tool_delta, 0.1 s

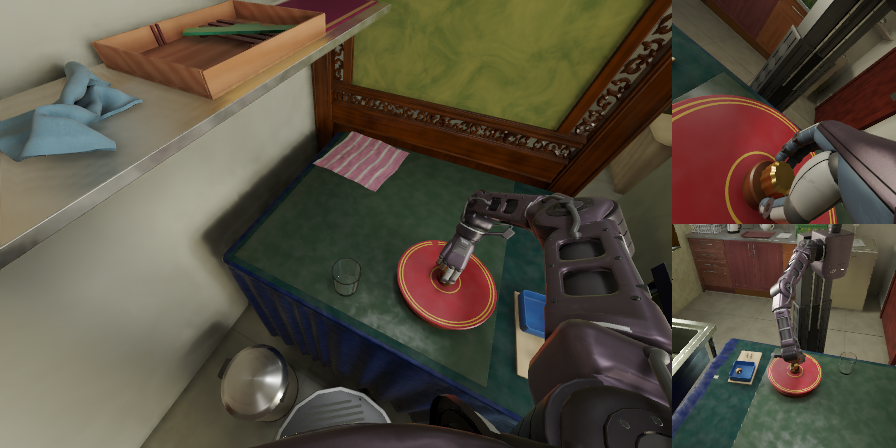R 309 626 327, -1 100 1, -57 1 -82, 37, tips 12 15 104, 20 64 105, 5 64 105, -8 34 55, -18 33 50. Base. Camera 724, 0 78 62, 100 0 0

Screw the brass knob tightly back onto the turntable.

R499501500500501474499t500500500i500500500m500500500r500500500l500500499 B500500500
